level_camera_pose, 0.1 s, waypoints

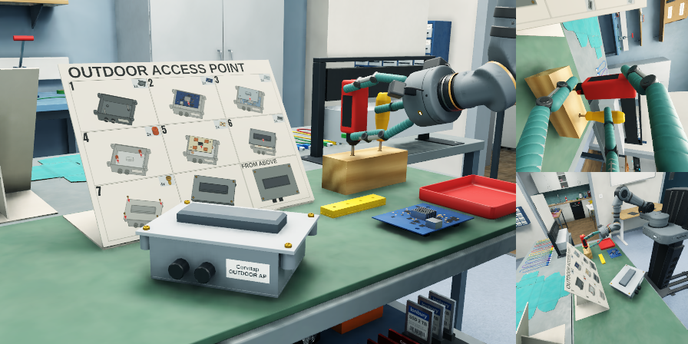R 210 137 1084, -60 25 76, -53 -84 -14, 95. Camera 314, 0 24 97, 100 -1 0
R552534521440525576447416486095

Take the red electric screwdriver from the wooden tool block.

R548534527440525576448416486090
